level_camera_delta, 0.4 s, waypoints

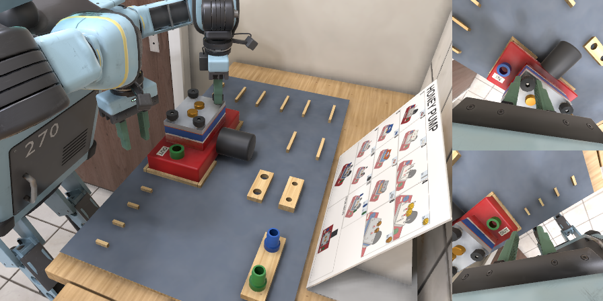R -188 471 632, 0 100 0, -68 0 -74, 38. L -15 481 839, 0 100 0, 6 0 -100, 29. Base. Camera 626, 1 62 78, 100 -1 0

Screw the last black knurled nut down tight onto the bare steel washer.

R500500500 L500500500500607500492
